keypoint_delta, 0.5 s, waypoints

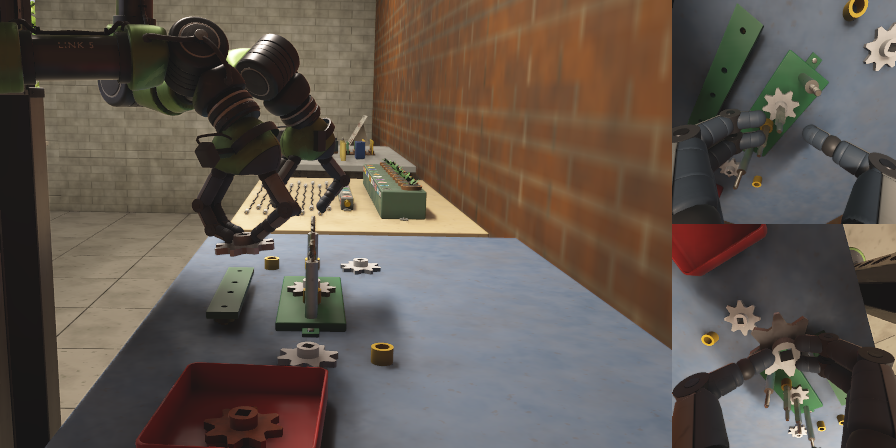R -108 181 827, 0 100 0, -92 0 39, 18, tips 0 -17 128, 12 18 131, -12 18 130. L -42 184 1065, 0 100 0, 85 0 53, 35, tips 0 27 129, 12 -26 131, -12 -25 131. Base. Camera 320, 0 18 98, 100 -2 0

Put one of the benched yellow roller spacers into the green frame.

R569495640487501512511501490t500507497i500492496m500492496 L444508640502499505497499496t500501500i500500500m500500500 B500500500
